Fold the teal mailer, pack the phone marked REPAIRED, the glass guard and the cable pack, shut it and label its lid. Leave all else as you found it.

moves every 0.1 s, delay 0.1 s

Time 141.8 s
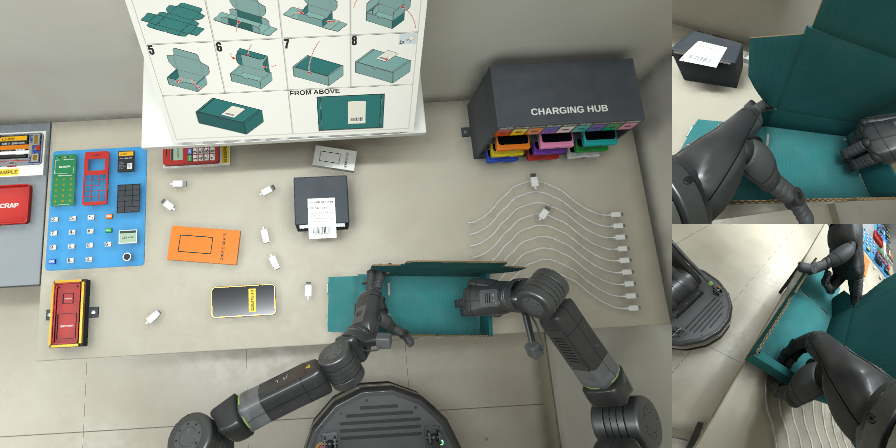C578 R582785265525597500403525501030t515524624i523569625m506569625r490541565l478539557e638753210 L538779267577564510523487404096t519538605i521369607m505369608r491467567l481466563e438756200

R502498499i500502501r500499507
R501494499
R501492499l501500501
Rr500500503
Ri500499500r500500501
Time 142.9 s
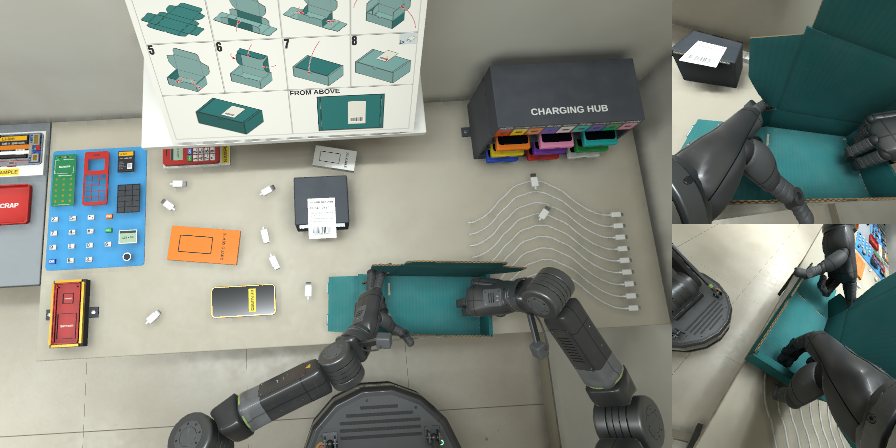C578 R583781265523597500403523501041t515519624i523575626m506575625r490540571l479539560e638752210 L538779267577564510523487404096t519538605i521369607m505369608r491467567l481466563e438756200

R502468498500500510500t500486500i500513500m500513500r500500497
R501467499500500511500r500500498
R499471500500500510500
R487479501500502508500r500501499
R472489503500503505500
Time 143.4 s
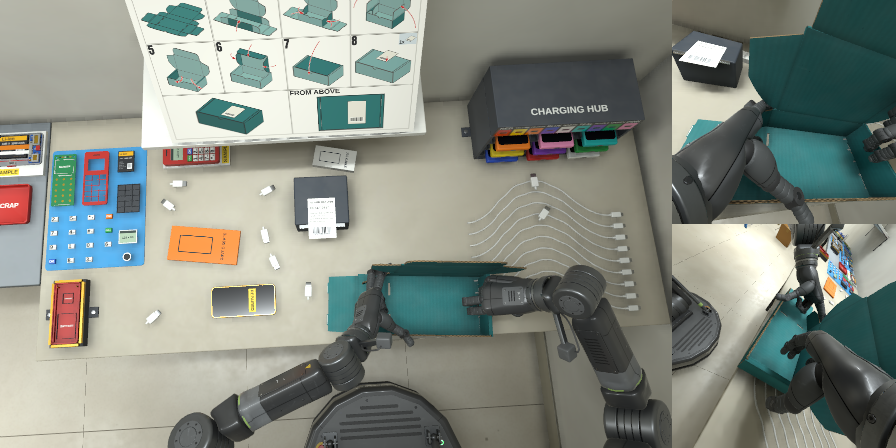C578 R583767265507600500400507502072t515503624i523590626m506590625r490539567l479539560e641750210 L538779267577564510523487404096t519538605i521369607m505369608r491467567l481466563e438756200

R460499502500503503500
R459507501
R472517499
R486524499
R497529499
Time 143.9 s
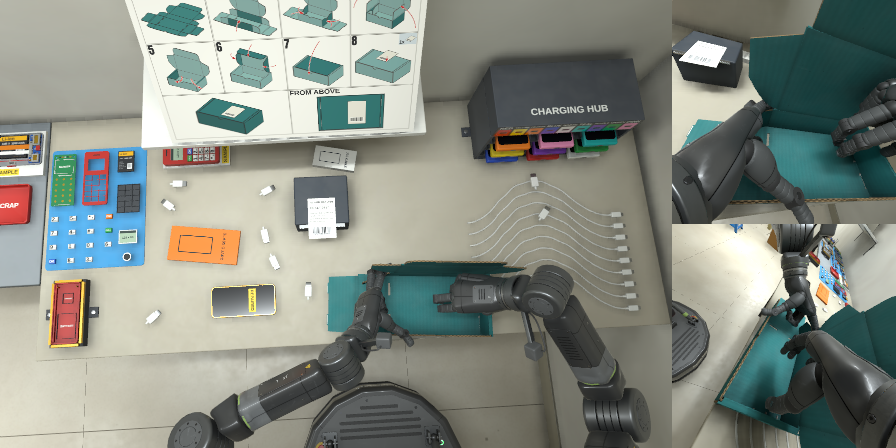C578 R567770265503600499400503505073t515503624i523590626m506590625r490540566l479539560e633752214 L538779267577564510523487404096t519538605i521369607m505369608r491467567l481466563e438756200

R498529499
R497529499
R497527500
R498522500
R499516499
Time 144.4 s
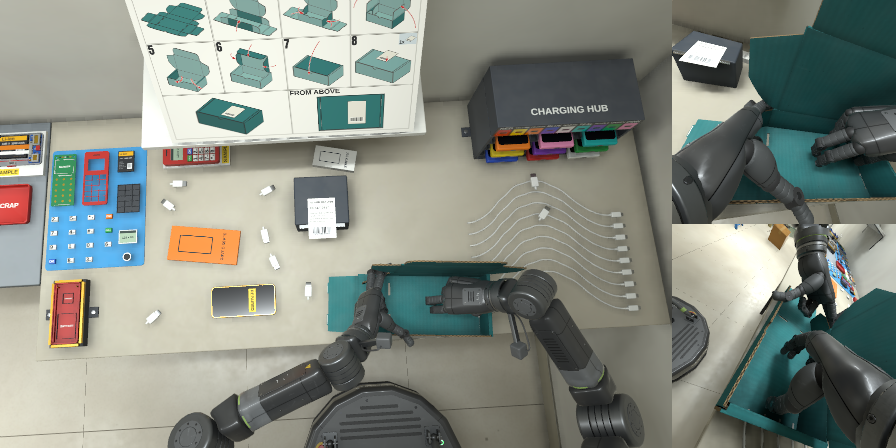C578 R566783265503600499400503505073t515503624i523590626m506590625r490540566l479539560e632758210 L538779267577564510523487404096t519538605i521369607m505369608r491467567l481466563e438756200

R500511499
R501511499 L498503500500501501500
R501511499 L497499503494504499500
Ri500501500m500502501 L493494505489508498500
L484493506489510498500e484471509
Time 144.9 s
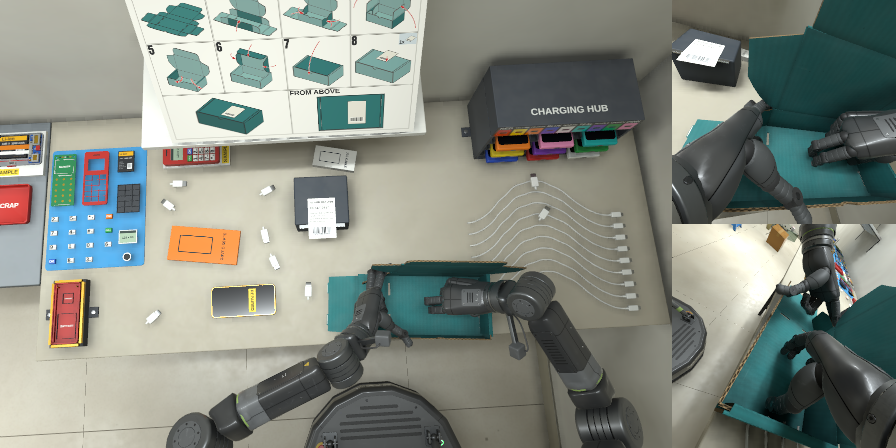C578 R566786266500600501400500505071t515503624i523590626m506589625r490540566l479539560e632759208 L537778267577563505520482404096t516537605i521369606m505369608r491467567l481466563e438755200

Ri500502500m500503501 L475495504494511500500
L467497504497510500500
Rt500499500m499504501 L465497501499511500500
Ri500503499 L461495494503512499500
Rm499505501 L458495485506514499500
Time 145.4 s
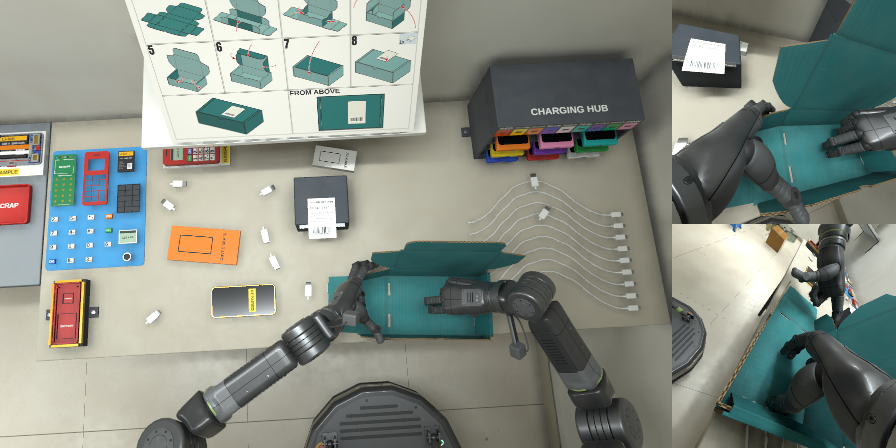C578 R566786266500600501400500505071t515503624i524589626m507589625r490540566l479539560e632759208 L524776267577563486503475403096t514536606i521370607m505369608r491467567l481466563e429743200

Rt501499500 L455495479508515499500
Rm499505502 L454495478509515499500
R501510499i501503500m499506502 L454495479509515499500
Ri501504500 L457496480508514499500
Rt501499500m499507502 L471497486505510499500
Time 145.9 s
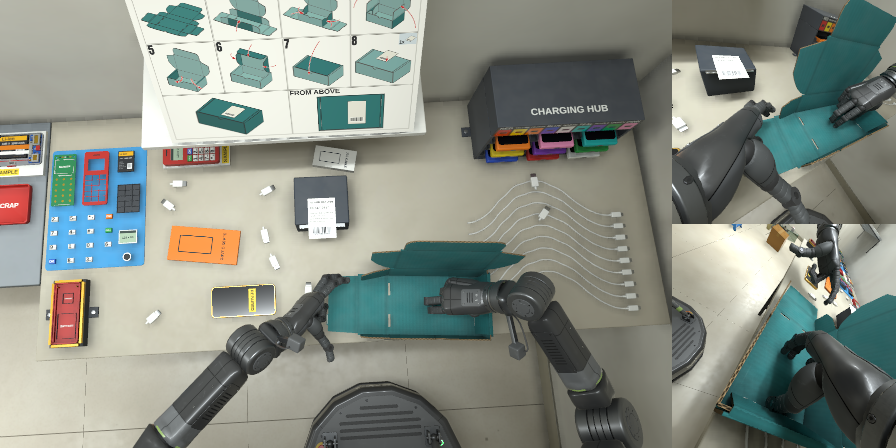C578 R566786266500600501400500504071t515503624i524590625m506589624r490540566l479539560e632759208 L503774257573564477480488403096t514536606i521370607m505369608r491467567l481466563e415737185

L488498494502505499500
Ri500503501
Rm499508503 L502500501500501500500
Rt501498500
Rm499509502
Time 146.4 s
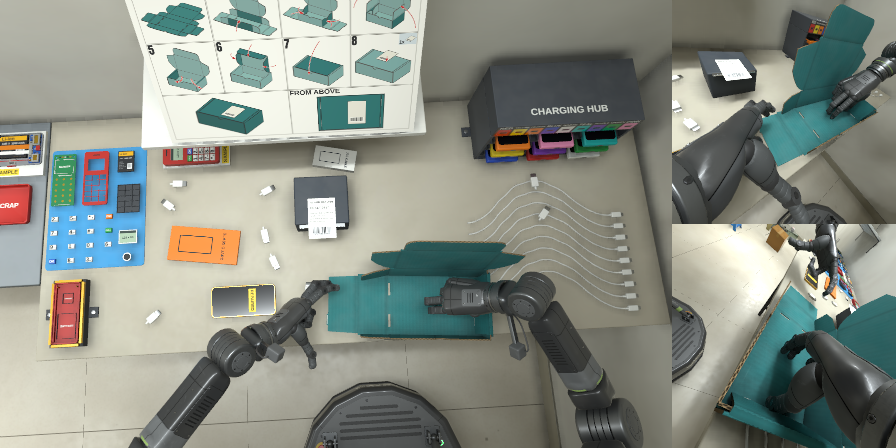C578 R566786266500600501400500504071t515504624i524591626m506589625r490540566l479539560e632759208 L498773254572564474473492404096t514536606i521370607m505369608r491467567l481466563e411735180

L500500501i500501501
Rm499510502 Lt500495505i501506506m500504503
Ri500500499 Lt503489511i502512511m501511510r500498500l500499499
Rm499511502 Lt500482514i503520514m501515512l500498499
Ri500499500 Lt501481512i502519511m501516512r499496500l499496497
Ri500499500m499512502 Li501513507m501515509l500497499
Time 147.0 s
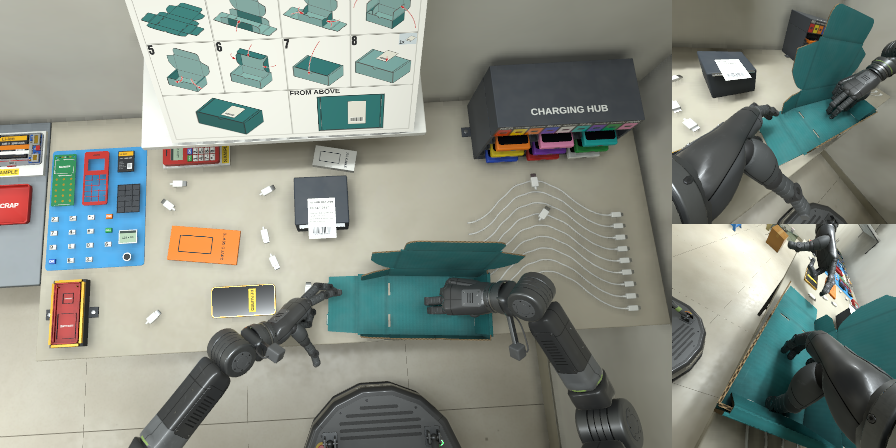C578 R566786265500600501400500504073t515503624i524592625m506589625r490540566l479539560e633760208 L498773254572564474473492404096t516526616i523381617m506378616r491466567l480465562e412736180

Ri500498500 Lt500493503l500498500
Rm499513502 Lm500506503r500498500l500499500
Rt501498500 Lr500498500
Li500499500
Rm499514502 Lt500506497i499492496m500496497r500501504l500500501
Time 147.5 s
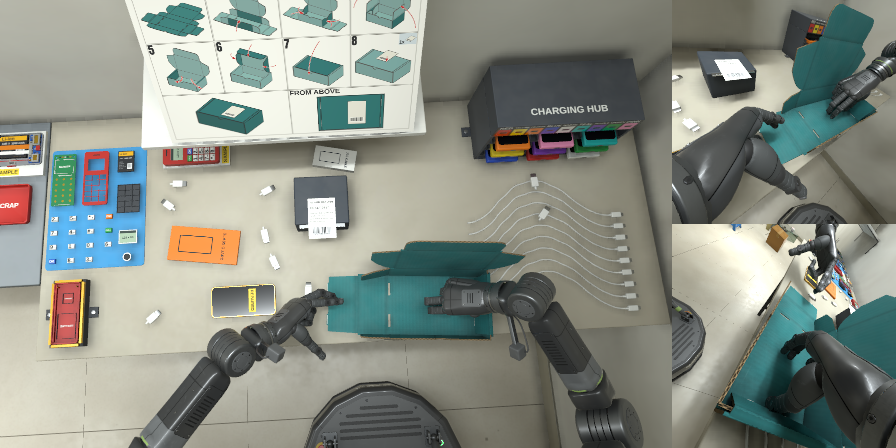C578 R566786265500600501400500504072t515503625i524590625m506589625r490540566l479539560e633760208 L498773254572564474473492404096t515513623i524394624m506393625r490462567l479462560e412736180

Lt499514492i499481489m499489493r498490528l500500515
Rm499515501 Lt500520488i498478485m498480487r494454548l496479540
Lt500517487m498481486r496416535l492437538
Lt502512490i499490491r498423513l489416509
Rm499515501 Lt500505494i499496494m500494494r502449491l491434487
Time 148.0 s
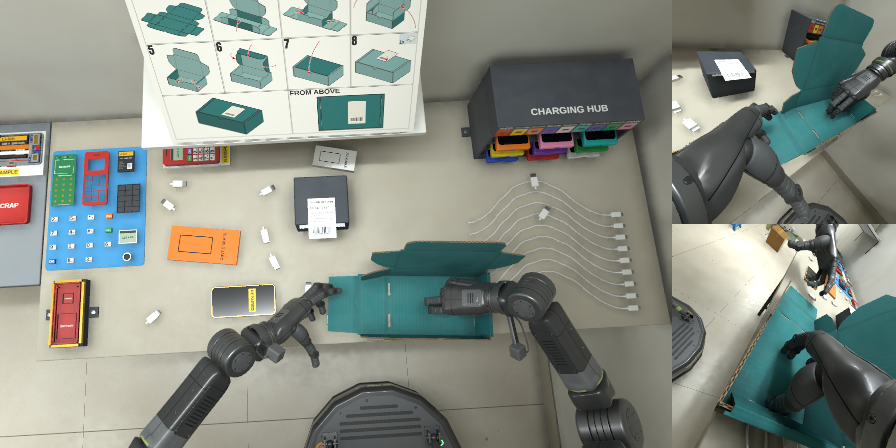C578 R566786265500600501400500505072t515503625i524590625m506589625r490540566l479539560e633760208 L498773254572564474473492404096t515533610i522373611m504374612r485403617l473425606e412736180

Lt498502498r502481491l498468480
Rm499516501 Lt499500499m500499499r501491495
Lr499504505l500505505
Lr498512506l498506507
Lt501500500r497512507l496510509
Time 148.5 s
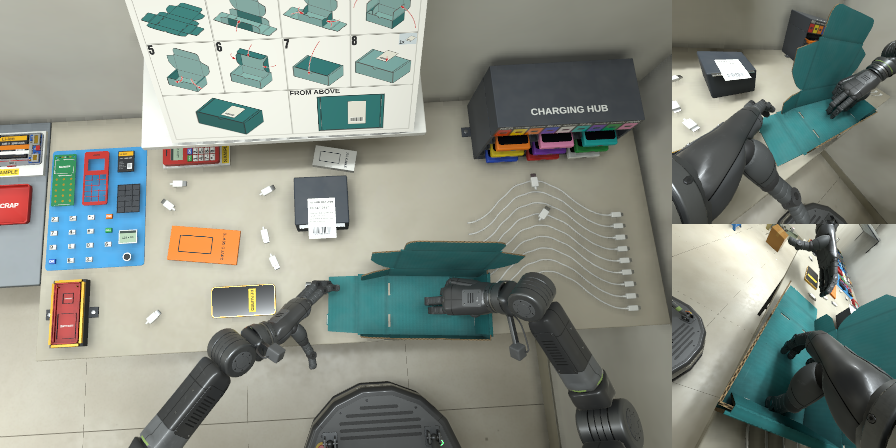C578 R566786265500600501400500505072t515503625i524591625m506590625r490540566l479539560e633759208 L498773254572564474473492404096t515536606i521370607m504370608r487373608l469380590e412736180

Rt500497499m499517501 Lr495513506l495511509
Lr495513505l496511508
Lr497513504l496512507
Lr500513503l497512506
Lr501513502l497512506
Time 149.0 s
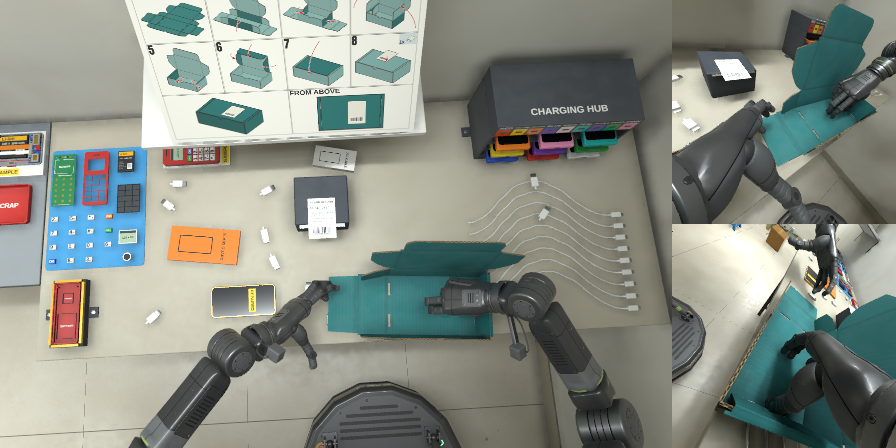C578 R566786265500600501400500505072t515503624i524591625m506590625r490540566l479539560e633760208 L498773254572564474473492404096t515536606i521370607m504370608r481394617l462397603e412736180

Lr502513502l498512505
Lr502513501l501512504
Lr502513500l503511503
Rm499518501 Lr502513499l504511502
Lr501513499l504511502
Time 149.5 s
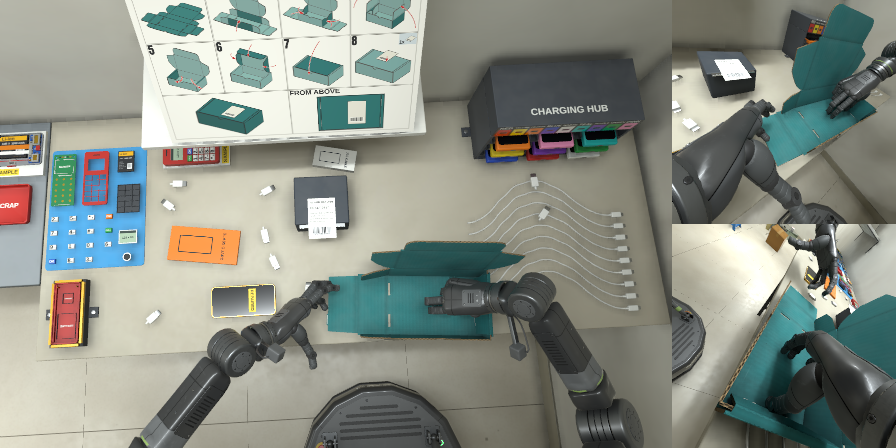C578 R566786265500600501400500505072t515503624i524591625m506590625r490540566l479539560e633760208 L498773254572564474473492404096t515536606i521370607m504370608r484415619l462415610e412736180

Rt499497500 Lr501512498l505511501
Lr502512497l505511500
L499501502r502512497l505511500
L499502503r502511496l504511499
Lr501511495l504511498
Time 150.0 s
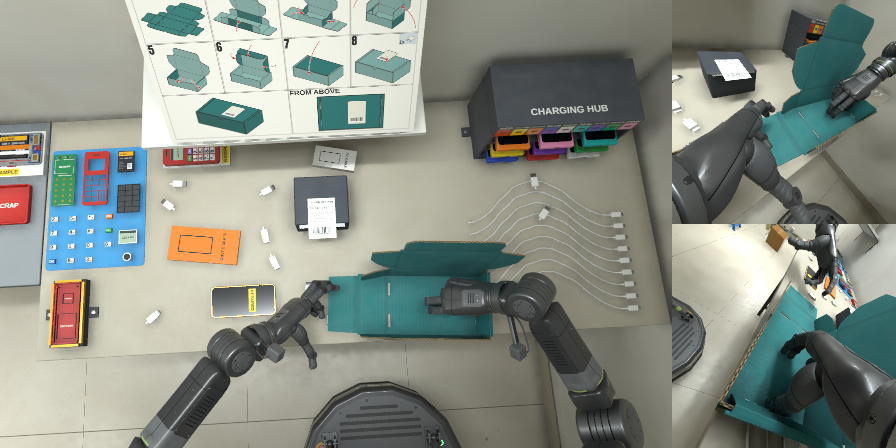C578 R566786265500600501400500505073t515502624i524591625m506590625r490540566l479539560e633760208 L498773255572564474473492404096t515536606i521370607m504370608r486434615l469433611e412736180

Lr501511495l504510498
Lr501510494l505510497
Rt500498500 Lr502510494l505510496
Rt500499500 L500500502r502509493l504510496
L500503512497500501500r501509493l504510495
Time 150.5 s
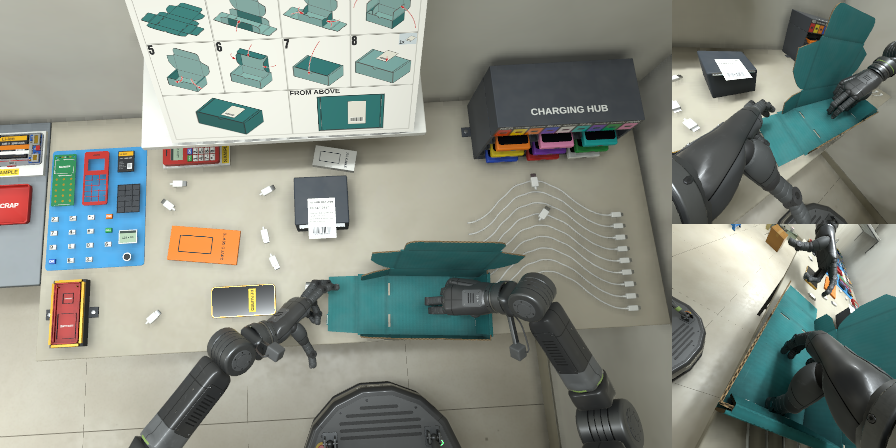C578 R566786265500600501400500505073t515502624i524591625m506590625r490540566l479539560e633760208 L498774255572564474473492404096t515536606i521370607m504370608r488450606l476449606e412736180

L500507524494499502500r501508492l504509495
L503510534491499502500r500508492l504509494e519505531
L506510536490499503500r501507492l504508494
L511506532490499503500r501506492l504508493
L517503526490499503500r501506491l503506494
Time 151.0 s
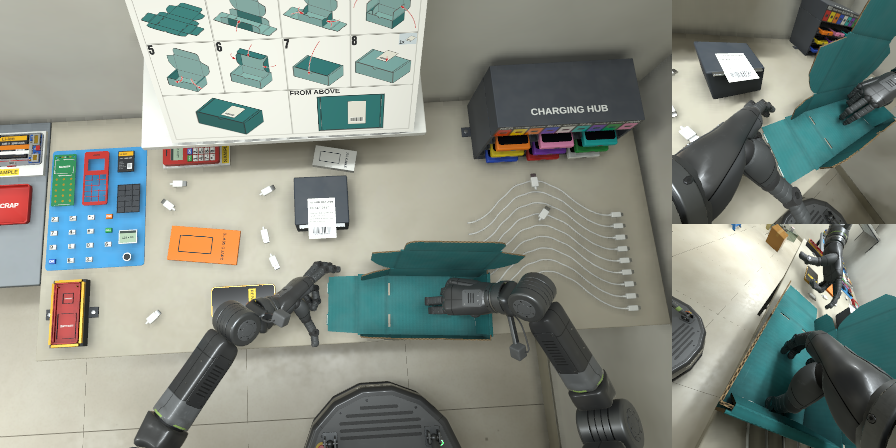C578 R566786265500600501400500505073t515503624i524591625m506590625r490540566l479539560e633759208 L499777267570563467474479406096t515536606i521370607m504370608r490463594l480463598e418738190

L524499516490499503500r501505491l503504495
Rt499499500 L531496507491499503500r501505491l502502496
L533495498494500502500r501504491l502501497
Rm498518501 L533496493r500504491l502501497
Rm498517501 L529497493r500502492l502500497
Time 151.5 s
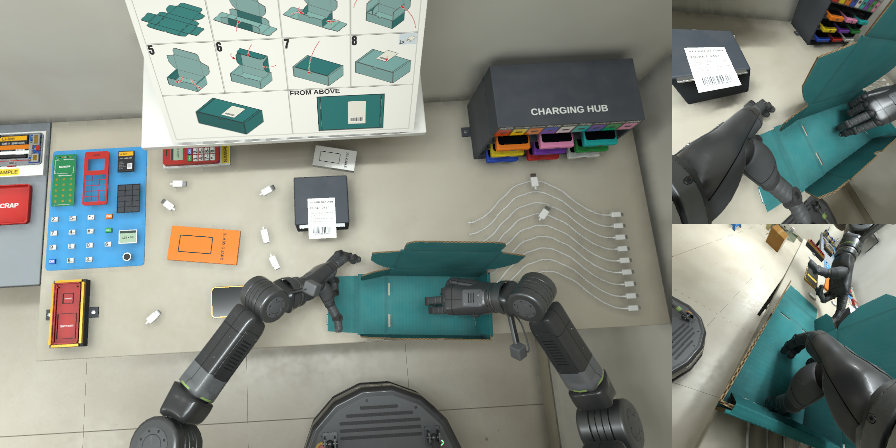C578 R566786266500600501400500505073t515503625i524591625m506591625r490540566l479539560e633759208 L512776271568561459476466409096t515536606i521370606m504370608r491470581l482469591e428737203

L526498496r500500494l502500497e507498508
L522499498r500499495l502500497
L520500499r500499496l502500497
L519500499r500499496l502500497
L517500499r500499496l502500497
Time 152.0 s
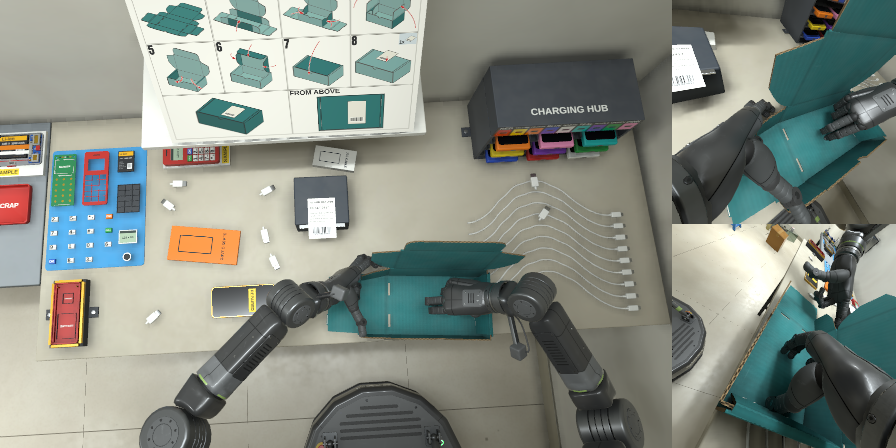C578 R566786265500600501400500505073t515503625i524591625m506591625r490540566l479539560e633759208 L523775269568561459476466409096t515536606i521370606m504370608r491470572l482471585e432737207

L515500499r500498496l502500497
L514500498500499500500l501500497
L514501496501492500500r499499497l501500497
L513501494502485500500l501500497
Rt499499499 L515501492502481500500i501500501l502499497
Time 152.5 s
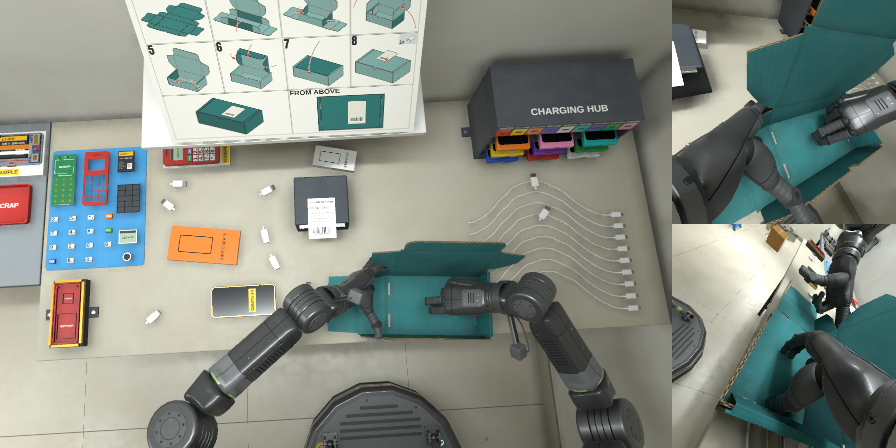C578 R566786266500600501400500505073t515503625i524591625m506592625r490540566l479539560e633759208 L531776268571561464482466408096t515536606i520370606m504370608r491468568l482471581e434738209

L515500493503480500500l502499497
Rm500510501 L517500495503479500500l501499497
Rt500505501i500497501m501498501r500500499l500500499 L517501496503480500500l501500496
Rt501509501i500496501m501494501r500500497l500500497 L513502498505486500500
Rt500506500i500497500 L508503499508493500500l502499496
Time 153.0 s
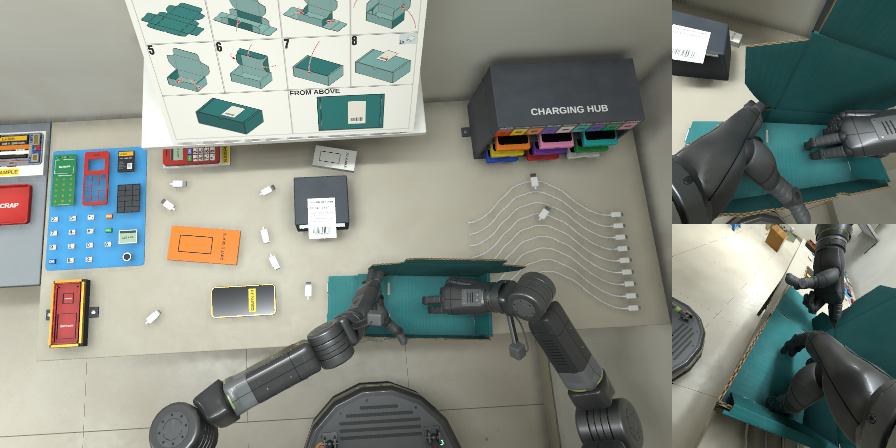C578 R566786266500600501400500505074t515504624i524590626m506596625r490540566l479539559e633760208 L537777267578562492514470406096t515536606i519369606m504369607r490468566l482471576e434741207

Rt500506500m500495500r500500497 L505505499509498501500
Rt500502500r500500497l501501498 L504505499509499502500l501499497
Rt500500501i499500500l501501498 L504506499509499502500r500500501l501499496
Rt500499500i500501500r500501498 L504506499509499502500m500501501
Rt500498500 L503505501l501499496e502506498
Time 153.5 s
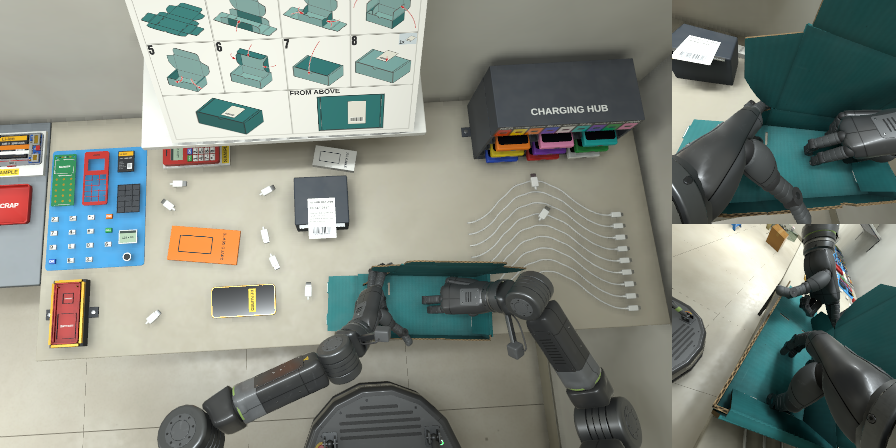C578 R565786266501600501400501505069t515507625i524588625m506594625r490540562l479540555e632759208 L538779267577563505520484403096t517537605i519369606m504369608r491467566l481470571e436748205

Rr500501501l500499501 L503503503t496498502l501499496e502501501
Rm501497501l500499502 L503503503t494498502i501502501m501499500e502500502
Rt500497500i500502501r500500502 Ll501499497
Rm501498501r500500502l500500502 Lm501500500l501498497
Lt494498501i502500500l501498497
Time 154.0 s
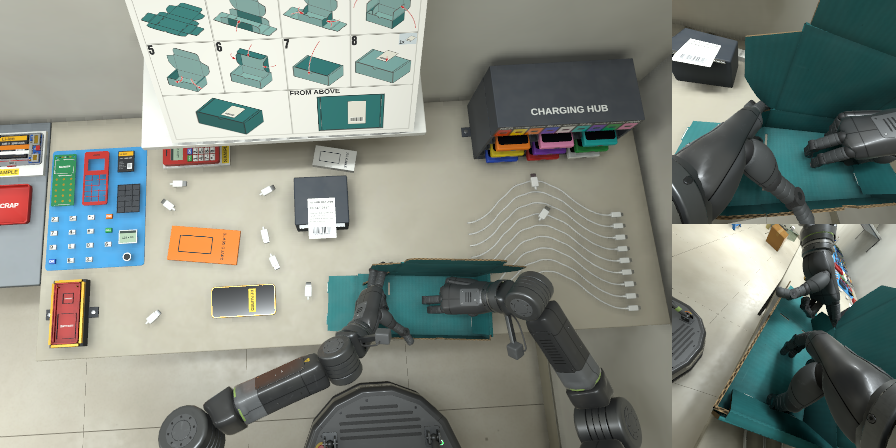C578 R565786266501600501400501505069t515507625i524588625m506594625r490541563l479540557e632759208 L538779268577563506520485403096t520538605i518370606m505368608r491467567l481469567e436748204

Ri500502500
Rr500500501
R503508498499500492500t501496500i500504500m500499500
R504504498499500487500t501491500i500508500m500503500r500499501l500500501
R504502498498500484500t500487500m500505501r500500502
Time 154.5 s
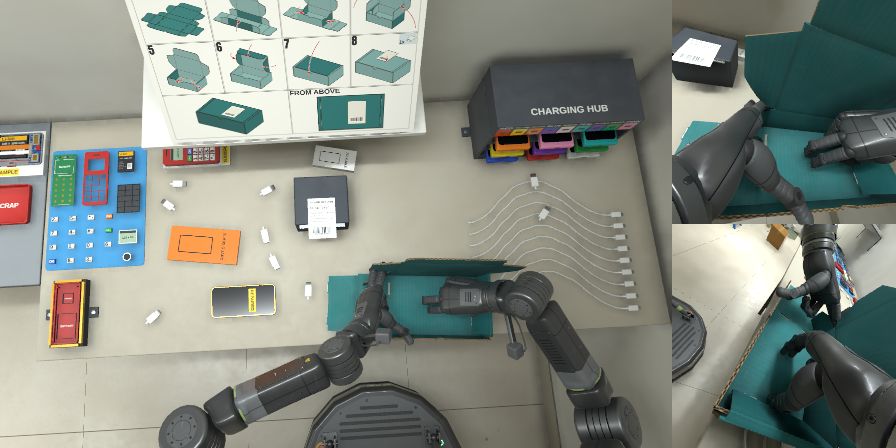C578 R565785266503600501400503505068t515509625i524589625m506594625r490541564l478540558e632759209 L538779268577563506520485403096t519538605i518370606m505369608r491467567l480467565e436748204

R504501498498501482500t500483499i500511500m501506501
R504502499498501483500t499476497i500513499m501507500r500500501l501500501
R505502499499500484500t499469495i500515498m501508500 Ll501499497
R506504499499500488500t499463494i500518497m501509500
R507505499t499457492i500520496m501509500l500499500
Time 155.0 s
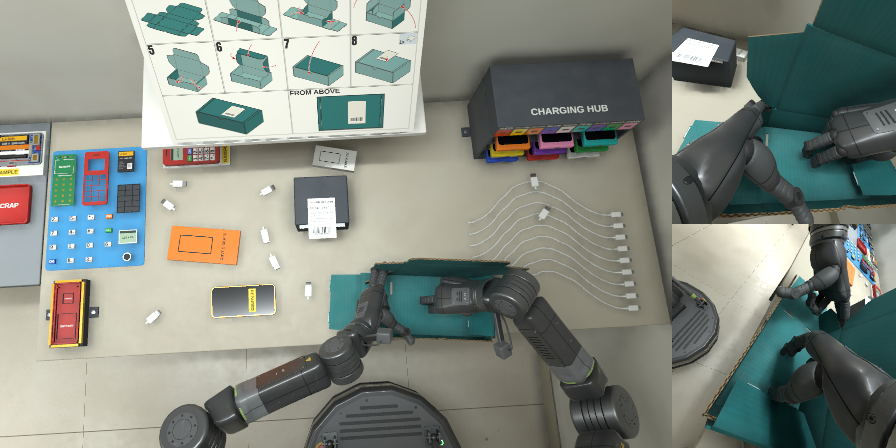C578 R565783265520598499402520505059t516518626i523588627m506596625r490540566l479540559e629755214 L539779268577563506519485403096t519538605i520370606m505369608r491467567l480467563e437748205

R508507499499500496500t498454489i501521495m501509500
R509509499500500500500t497453486i501520494 L499504501502500501500
R509509499500500501500t497454485i501516495m500509501
Rt497460484i500506498m500514501
Ri500493503m500517501
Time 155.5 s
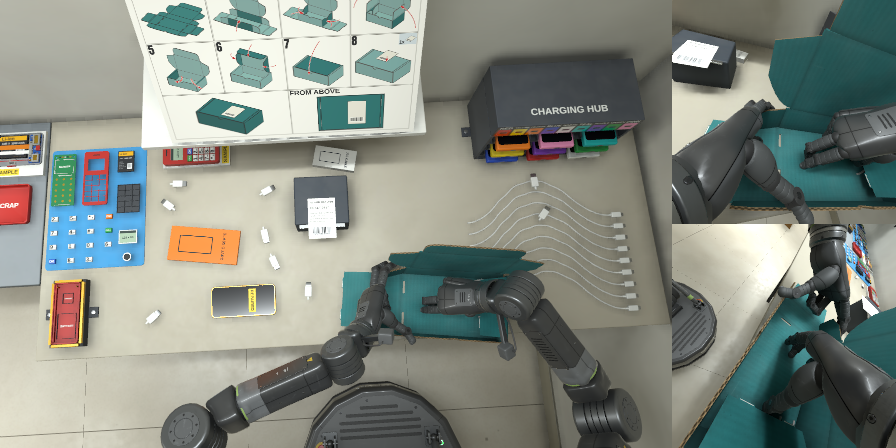C578 R566784265515599500401515506093t516494625i524613621m506592624r490540566l479539559e630756212 L539779268577563507520487403096t519538605i521370606m505369608r491467567l480467562e437748205

Rt498472487i500488504m501520501 L498504500
R505505499t498475488i500489503m501521500
Rt498479489m501522499
Rt498483491m501521498
Rt499486493
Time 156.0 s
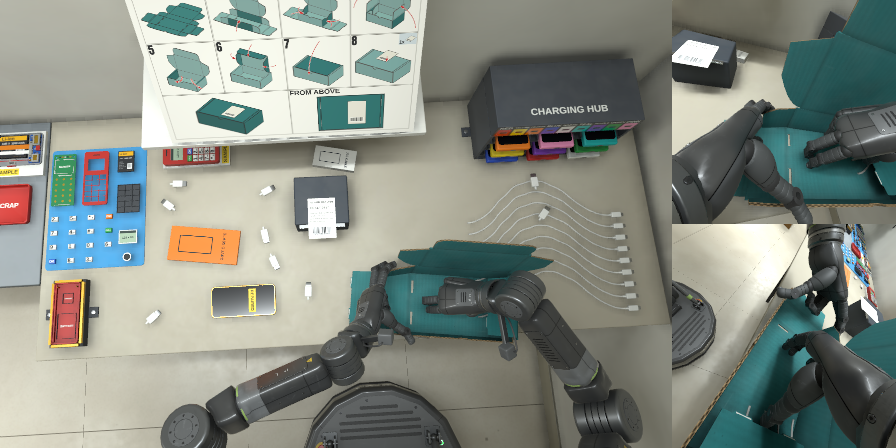C578 R567784266515599501401515506096t515481621i524601625m506600625r490540566l479539559e631756212 L539779268577564507520487403096t518537605i521370606m505369608r491467567l480467562e437749205

Rt500495498i500498501m500508501
Rt500514505i499493502m500494501r500500498l500501499 L497502502499501500500
Rt501526506i499489502m500486501r500500497l501500497 L491496506492504499500
Rt501537506i499485502m500480500 L483491510487507499500
Rt501529503i500490501m500481501r500500497l501501497 L474488509490510499500
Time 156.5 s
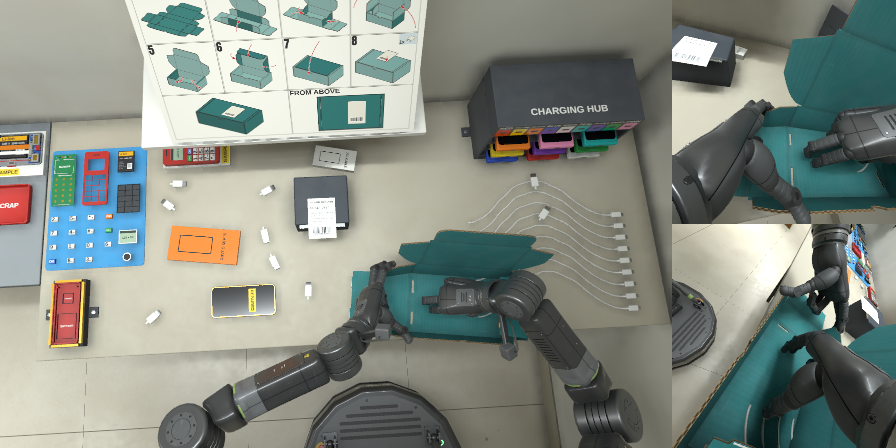C578 R567784265516599500401516505084t515498626i523595626m506599625r490540564l479539558e631756212 L538778269577563501517481403096t515536606i521370606m505369608r491467567l480467562e436747205

Rt500489498i501506499m500507500r500500502l500500502 L468490503496512499500
Ri500508498l500500502 L472494499500510500500
Ri500509498r500500502
Rm500508500r500500501l500500502
Ri500507498m500508500 L500499500
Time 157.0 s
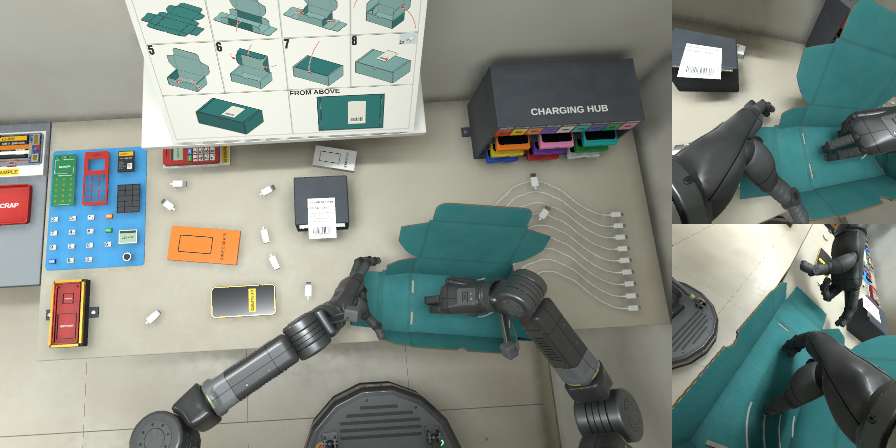C578 R568784266517599500402517506087t515495625i524599626m506595625r490540565l479539558e631756212 L527775270577563487504475403096t514536606i521370606m505369608r491467567l480467562e428735204

Rm500508500
R499499500500500500500m500509501
R500499500i500501500m500510501 L500500500
Ri500497501m500511501
Ri500496502
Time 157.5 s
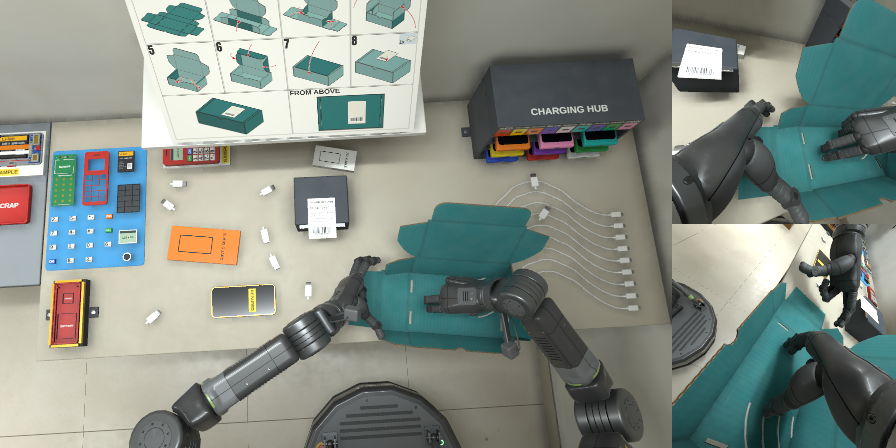C578 R567784266515599500401515505094t515494625i524605624m506601626r490540566l479539560e631756212 L527775270577563487504475403096t514536606i521370606m505369608r491467567l480467562e428735204

Ri500496501
hold
Rm500503499 L495498498500502500500
L486496496501506500500
Rm500501499 L477492491502510499500
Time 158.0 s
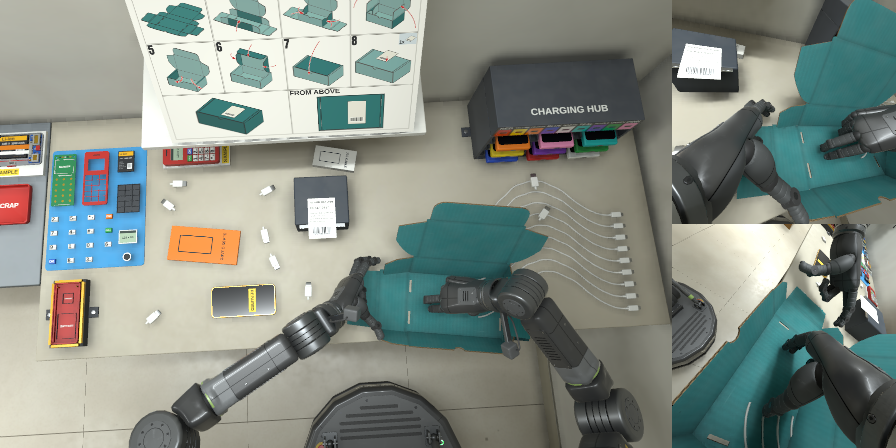C578 R568784266516599500401516505094t515493625i524600625m506604625r490540566l479539560e631756212 L525775269576563485501475403096t514536606i521370606m505369608r491467567l480467562e427734203

Rm500499500 L472487484505516499500
L470483478507520498500
Rm500498501 L470481476508522498500
Rm500498501 L475485479506519499500
Rm500497501 L486491488504512499500
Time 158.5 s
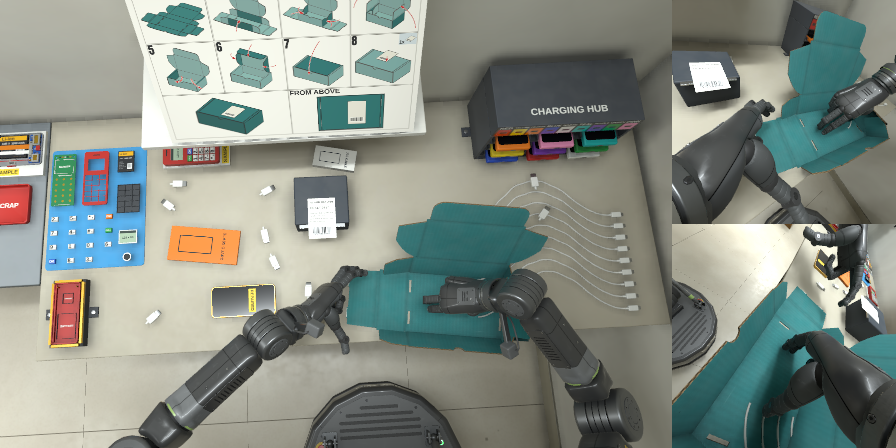C578 R567784266516599500401516505093t515493625i524600625m506603625r490540566l479539560e631756212 L512769261572563471475484405096t514536606i521370606m505369608r491467567l480467562e419731195

L496496495
Rm500497500
Rm500497500
hold
Rm500497501
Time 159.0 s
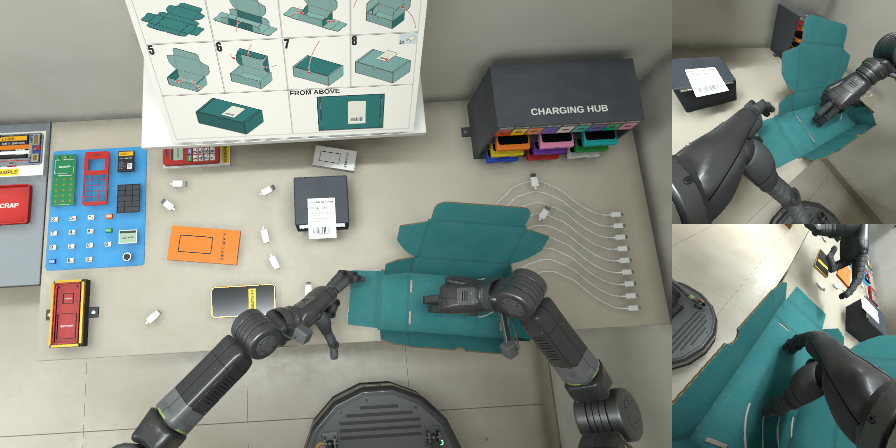C578 R567784266516599500401516505092t515493625i524600625m506601625r490540566l479539560e631756212 L510768259570564467468486406096t514536606i521370606m505369608r491467567l480467562e417731193

hold
L502498498
hold
L502498498
Rm500500501
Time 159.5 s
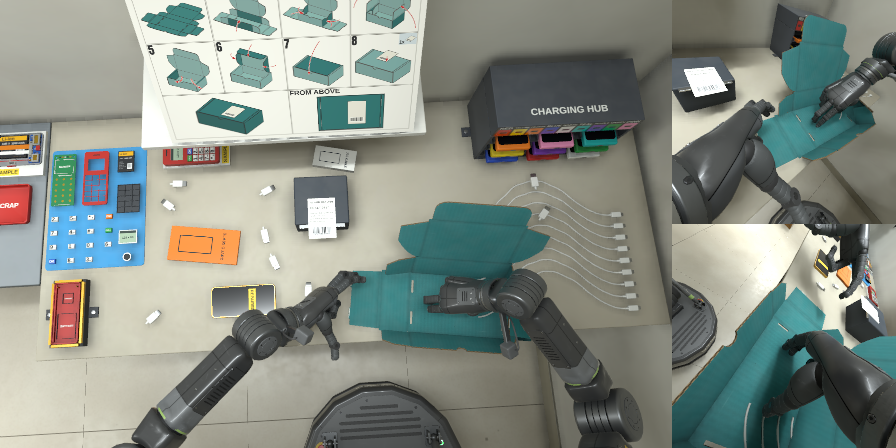C578 R567784266516599500401516505091t515493625i524600625m506598625r490540566l479539560e631756212 L511767258570564467468486406096t514536606i521370606m505369608r491467567l480467562e417731193

Rm500501500
hold
Li500501501
Rm500502500 Lt500496505i501506506m500503503r500499500
Lt503489510i502511511m500510509r500498500l501499500
Lt501482514i503517514m501518514
Lt501480513i503515511m501520514r500496500l500497499
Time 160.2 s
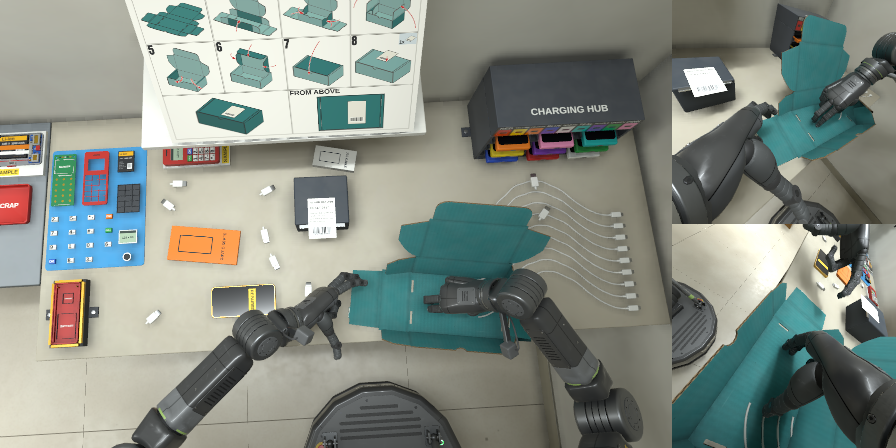C578 R567784266516599500401516505091t515493625i524600625m506599625r490540566l479539560e631756212 L511767258570564467468486406096t515530612i522377614m505375614r491466567l480466562e417731193

Rm501502501 Lt501486508i501515508m501515509l499496497
Lt500492503
Lt500497501r499498500l499498499
Lm500501500
R502498499499504500500t500504500i500494500m500496500 L504498500502503501500t500496501i500505501m500506500r499497499l500499500
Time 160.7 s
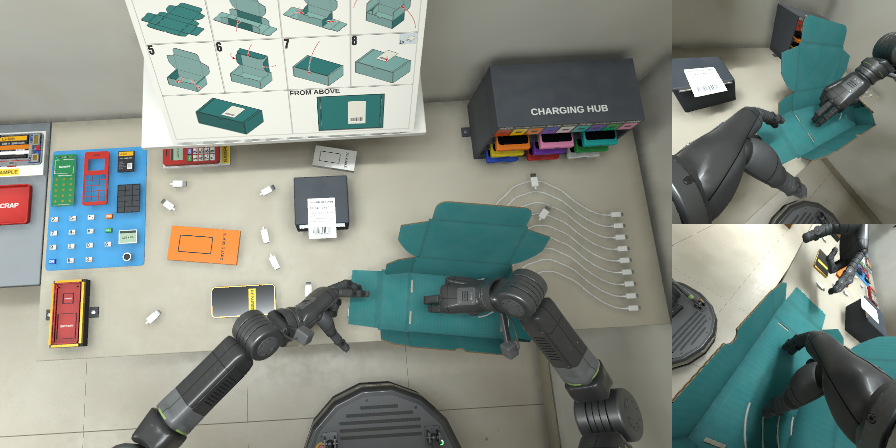C578 R567783266516599500401516505092t515493625i524600625m507600626r490540566l479539560e631756212 L511767258570564467468486406096t515512623i524394624m506393625r490462567l479462560e417731193

R503492499497512501500t500510500i500489500m499490500 L511497503506509503500t500490501i500510501m500511500l500499500
R504484499496521502500t500511500i500488500m499489500 L518494505510516506500t500485501i500512500m500513500
R505479500496527504500t500510500i500488500m500489500 L523493506513520507500t500486500i500512500m500513500
R505477499495529504500t500510500i500488500m500488500 L526492506515522508500t500492500i500507500m500507500
R506477498495530505500t500510500i500489500m500488500 L527494506516523508500t500490500i500505500m500506500l500500499e526497529
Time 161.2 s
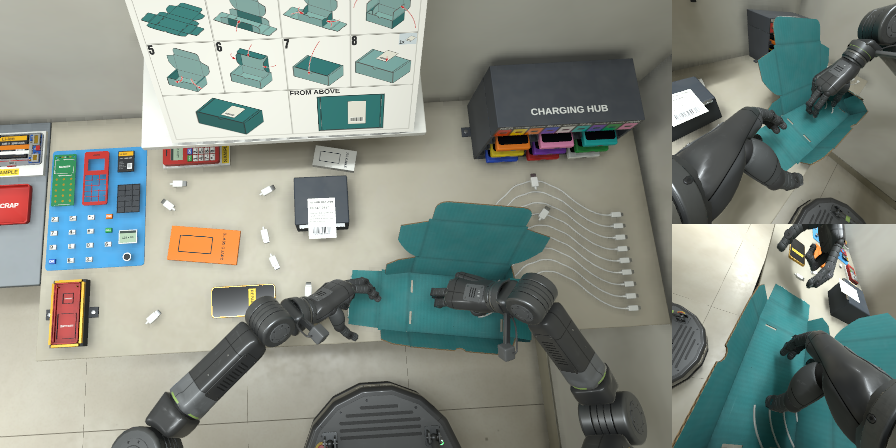C578 R568778266511599491406513532066t515506625i524585625m506588626r490540566l479539560e633756211 L517766260557573463450495414073t515496624i523409625m506408625r490460566l479461560e422731199

R508476496495532505500t500510500i500495500m500495500 L529493507517525508500t500497500i500502500m500502500l501500500e529495530
R510475495494533505500t500502500i500497500m500495500 L530495506517526508500t500495500i500502500l501500500e532494530
R510475492494534505500t500505500i500496500m500495499l500500499 L531496506518527509500t500501500i500503500m500503500
R511476490494535506500t500499500i500499500m500498500l500500499 L532497505519527509500
R510478486494536506500t500502499i500498500m500498499l501500500 L532499505519528510500
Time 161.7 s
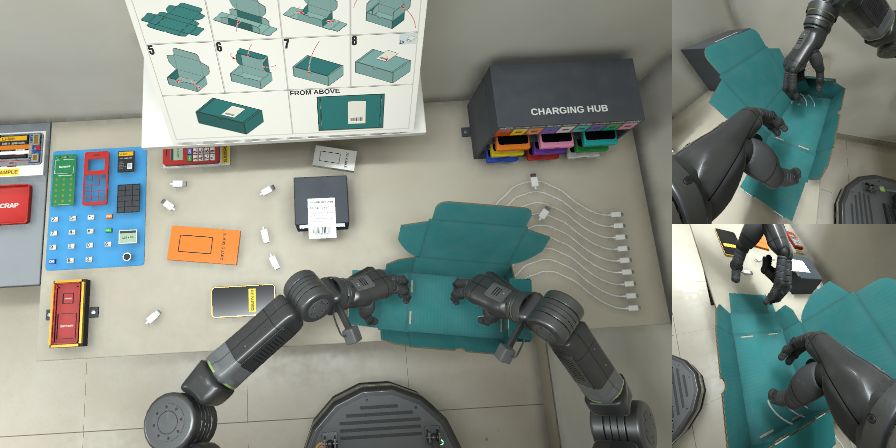C578 R572767263495598480434511574045t515515625i524575625m506576625r490540566l479539559e637756208 L530765264530589467418506443063t515491624i523414625m506413625r490460566l479461559e436730213

R509481482494535506500t500502500i500501500m500501500l500500501 L532502503519527509500
R505484478493535505500 L530505503519527509500
R503489474493535505500t500501500e507503490 L528509502518527509500
R500493473494533505500e510499491 L525513502517526509500
R499499473495529505500e514494491 L521517501515522507500
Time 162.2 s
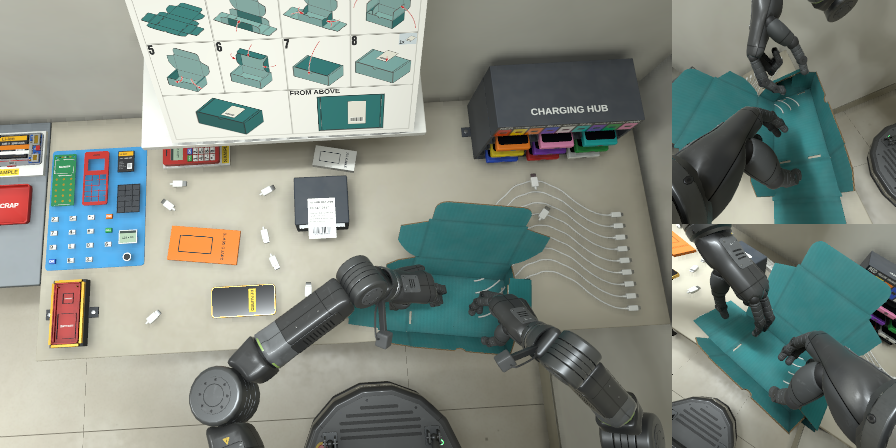C578 R575759254473594480485516598044t515518625i524576625m506577625r490540566l479539560e642757202 L543768267504599488401503486062t515492624i523415625m506414625r490460566l479461559e454727224

R497505476496521503500e514493491 L516520501511515505500
R496509481498511502500e510498490 L510521501506508502500
R496513486 L506520501
R497516489499500500500 L503521500500500500500
R499513493 L502517500
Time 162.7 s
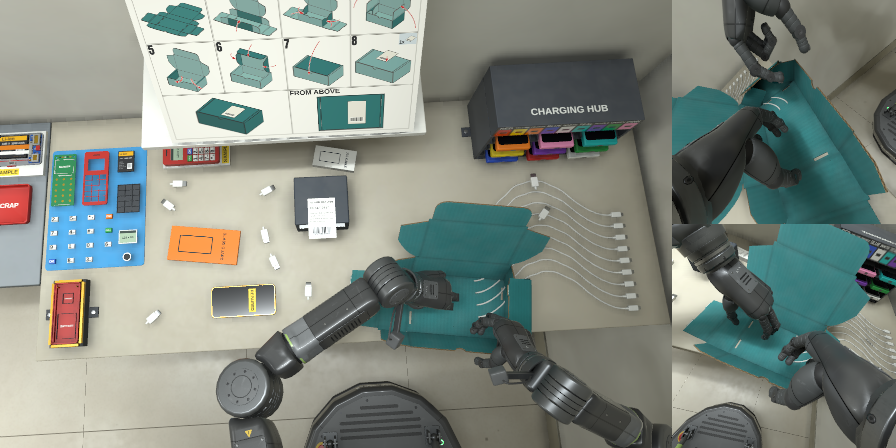C578 R573763245465592484508520598044t515517624i524576625m506577625r490540566l479539560e647756197 L550778268497600500400497505062t515492624i523415625m506414625r490460566l479461559e465729227

R499508496 L500515499
R499507499 L499513499
R499515502 L499512499
R499524504 L499512499
R499530504 L499512500e501503499
